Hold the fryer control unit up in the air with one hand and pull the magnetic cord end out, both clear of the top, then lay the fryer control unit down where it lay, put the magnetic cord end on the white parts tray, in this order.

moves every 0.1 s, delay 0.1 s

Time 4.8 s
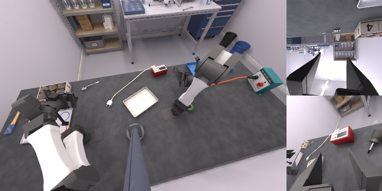C560 R558627374422537551562552558075 L393626319492543590403476503075

hold
R499500500500498498500 L506499502498501499500
R496501501500496494500 L514498505496502496495
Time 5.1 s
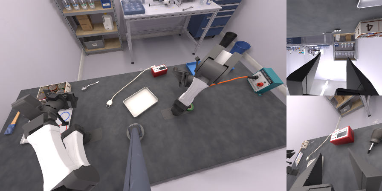C560 R558627374422537550562552559075 L394626319492544590403476503075

R494502502501492490500 L525495508492503493500
R492503503501490486500 L534492510489504491497
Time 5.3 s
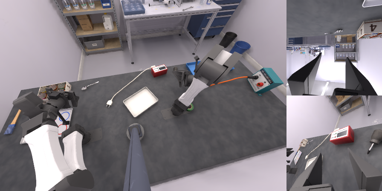C560 R557627374422541547562548562075 L398625321496548588402480506070

R491503503501488484500 L541490511487505489500
R490503504501487483500 L544490511487506488496
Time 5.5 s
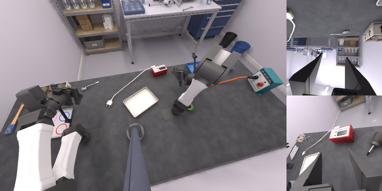C560 R555627374423549541562541567075 L406623323503555584401488511067

R491504504501487483500 L544491511486506489500
R491504505501487482500 L545491512486506489497
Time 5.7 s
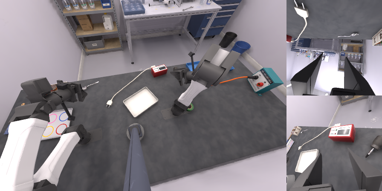C560 R553628375426557535560534573075 L414621325511561578401497516063

R491503505501487482500 L545491512486506489500
R491502505501486482500 L545489513486506488497
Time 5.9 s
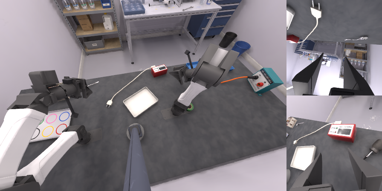C560 R551629376430565529557526578075 L423619328519567572402506520060

R490503504501486482500 L545490513485506488500
R491503504501487482500 L545491513486506488496
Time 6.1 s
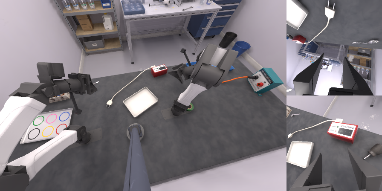C560 R549629377436573523551519584075 L431617330527571565404516523057

R491503504501487482500 L545492513486506488500
R491502504501487483500 L545491512486506488497
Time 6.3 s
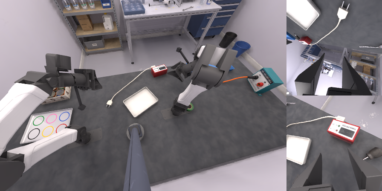C560 R548630377443580518546513588075 L440616333535574557407525525053

R491502504501487483500 L545490512486506488500
R491502504501487482500 L544490511486506488497
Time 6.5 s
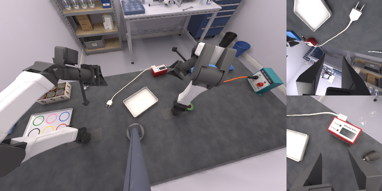C560 R546630378451586514539508592075 L448614335543576549410535526050

R491502504501487482500 L544490511486506488500
R491502505501487482500 L545489512485506488496
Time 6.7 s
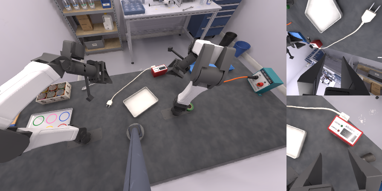C560 R544631379460591511531503595075 L456612337551576540414544526047

R491502505501487482500 L546489513485506488500
R491502505501486482500 L545489513486506488497
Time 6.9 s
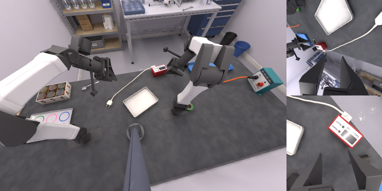C560 R543631380470595508523499597075 L465610340558575531419553525043

R492502505501486483500 L545489513486506488500
R492502505501486483500 L546488513486506488497
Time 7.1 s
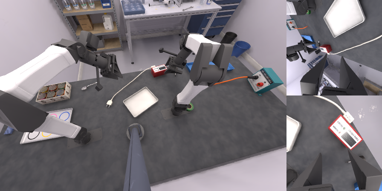C560 R541631381480598507513496599075 L474607342565572522424561523040

R492501505501487482500 L546489512486506488500
R492501505501487482500 L546488511486507488496
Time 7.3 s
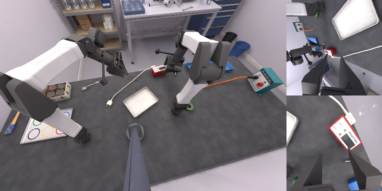C560 R539632382491599506504494600075 L482605345572569513430569520037

R492501505501486482500 L545489511486507488500
R491502506501486482500 L545489511486506488500
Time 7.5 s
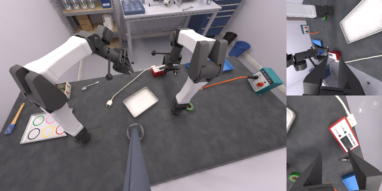C560 R538632383502600507494494600075 L491603347577563504437576517033

R491502506501486482500 L539491510487505490500
R491502505501487483500 L530492507490504492500
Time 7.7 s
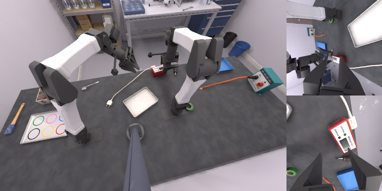C560 R536632384513599508485494599075 L498601349582558496443581512033

R491501505501487483500 L520495504493503495500
R491501505501487483500 L510497503496502497500
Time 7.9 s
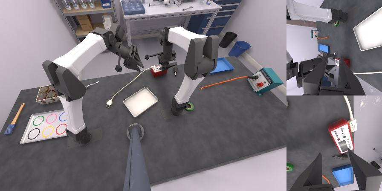C560 R534632385523597510476495597075 L503600350584554492447584510033

R492501505501488484500 L504499502
R494500503501490487500
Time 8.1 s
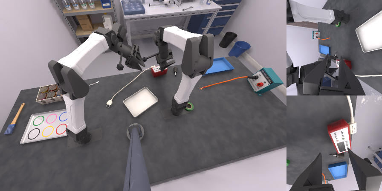C560 R533633386532594513468498595075 L504600351584553490448585509033

R497500502500493492500
hold
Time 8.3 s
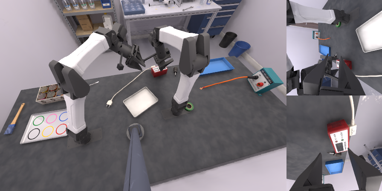C560 R532633386537591515463500593075 L504600351584553490448585509033

hold
R500500500
